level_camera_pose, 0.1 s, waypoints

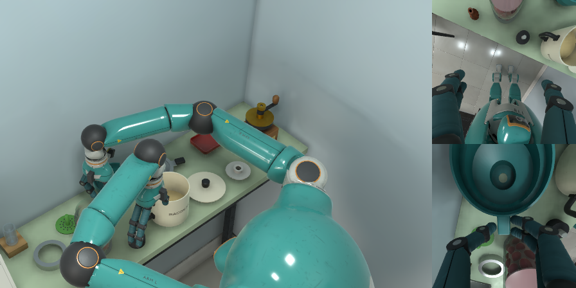R -246 1393 1225, 0 100 1, 93 0 -36, 23, tips 0 -21 145, 12 19 147, -12 19 147. L -83 1248 1025, 0 100 0, 45 0 89, 126, tips 0 75 145, 12 -74 147, -12 -74 147. Base. Camera 1477, 5 69 72, 100 -7 0
R439848556500600501593500464023t500500500i500500500m500500500 L479812506500600500545500589126t500500500i500500500m500500500 B500500500

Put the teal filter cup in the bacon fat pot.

R439848556500600501593500464015t500504500i500495500m500495500
